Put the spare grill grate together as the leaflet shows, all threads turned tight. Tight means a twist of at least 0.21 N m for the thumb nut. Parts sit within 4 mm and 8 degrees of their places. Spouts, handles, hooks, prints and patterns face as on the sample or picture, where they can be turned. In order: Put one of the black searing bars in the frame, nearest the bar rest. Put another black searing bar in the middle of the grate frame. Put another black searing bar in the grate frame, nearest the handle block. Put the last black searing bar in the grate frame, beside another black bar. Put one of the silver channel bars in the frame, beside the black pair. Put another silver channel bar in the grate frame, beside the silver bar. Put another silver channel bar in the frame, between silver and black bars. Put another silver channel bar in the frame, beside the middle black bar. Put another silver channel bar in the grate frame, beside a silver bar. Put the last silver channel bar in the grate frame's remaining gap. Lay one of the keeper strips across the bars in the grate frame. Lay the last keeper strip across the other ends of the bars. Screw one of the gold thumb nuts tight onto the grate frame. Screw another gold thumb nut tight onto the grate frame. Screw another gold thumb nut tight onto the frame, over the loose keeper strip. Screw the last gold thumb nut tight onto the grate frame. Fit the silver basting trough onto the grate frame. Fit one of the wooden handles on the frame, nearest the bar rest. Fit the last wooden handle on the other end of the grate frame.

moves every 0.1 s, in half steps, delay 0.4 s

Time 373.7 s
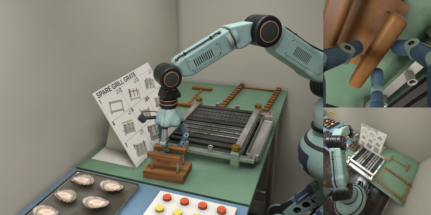C522 R502645517500600500537500593041t500472647i525514647m475514647e580556543

Rt500500499i495498500m501499500
Rt500499499i495497499
Ri495497499
Rt500504499i498498499m505497498
Rt500510497i494495496m511494495
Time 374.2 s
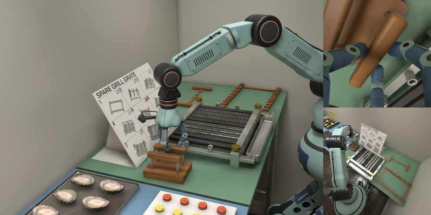C522 R502645517500600500537500593028t500478647i519511647m482511647e580556543

Rt500514495i489492494m515491493
Rt500514494i488491493m512491493
Ri491491494m507491495
Rt500513495i495491496m503491497
Ri497491497m502490497
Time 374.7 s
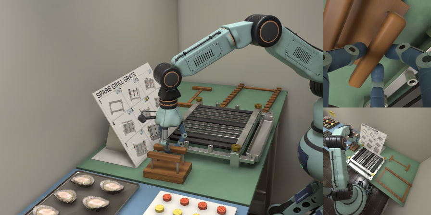C522 R502645517500600500537500593021t500478646i514510645m487510645e580556543

hold
Ri498490497m502489497
hold
hold
Rt500515493i499491497m500490497
